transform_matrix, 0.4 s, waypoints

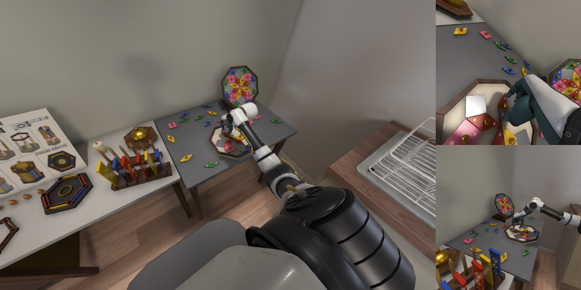R 548 -427 850, 3 0 -100, 100 7 3, 17, tips 15 24 124, 15 70 125, 7 43 70, -10 40 63, -22 39 58. Base. Camera 78 -48 1433, 53 -37 -76, -55 -84 2
matrix: -0.065 0.997 0.030 0.548 0.998 0.065 0.002 -0.427 0.000 0.030 -1.000 0.850; gripper: 0.017; thumb: 0.015 0.024 0.124; index: 0.015 0.070 0.125; middle: 0.007 0.043 0.070; ring: -0.010 0.040 0.063; little: -0.022 0.039 0.058
base: 0.000 0.000 0.000

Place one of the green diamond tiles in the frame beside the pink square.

matrix: -0.522 0.852 0.023 0.477 0.853 0.522 0.013 -0.323 -0.001 0.027 -1.000 0.853; gripper: 0.018; middle: 0.006 0.043 0.074; ring: -0.010 0.040 0.065; little: -0.021 0.039 0.059
